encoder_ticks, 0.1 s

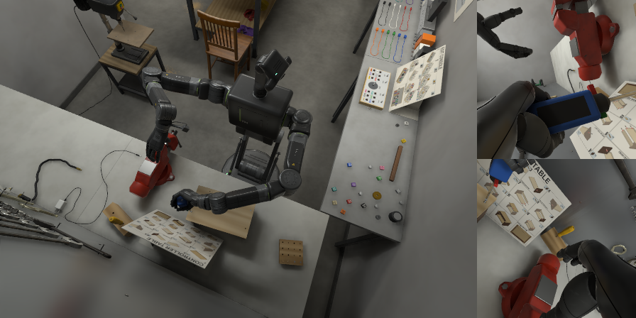R joints 121 73 -94 124 78 -89 46, 400 -329 333, 0 -17 -99, 100 0 0, 96, tips 15 -12 123, 21 105 124, 4 106 125, -13 107 121, -28 104 102. L joints 95 12 -89 64 134 -37 -114, 601 -132 311, 69 -50 -52, 58 82 -2, 5, tips 11 -34 122, 19 -62 124, 4 -46 122, -12 -55 121, -28 -56 109. Torso joints 374. Base. Camera 710 220 1380, -37 -17 -91, -41 91 -1
3429,2877,974,3456,2933,1039,2568,96,15,-12,123,21,105,124,4,106,125,-13,107,121,-28,104,102,3124,2188,1033,2778,3571,1629,750,5,11,-34,122,19,-62,124,4,-46,122,-12,-55,121,-28,-56,109,374,0,0,2048

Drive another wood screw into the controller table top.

3429,2876,974,3453,2933,1039,2567,96,16,-12,123,21,106,124,4,106,125,-13,107,122,-28,105,102,3102,2186,1035,2775,3569,1629,730,0,19,-69,105,20,-44,118,5,-42,120,-12,-52,120,-28,-56,109,373,0,0,2048
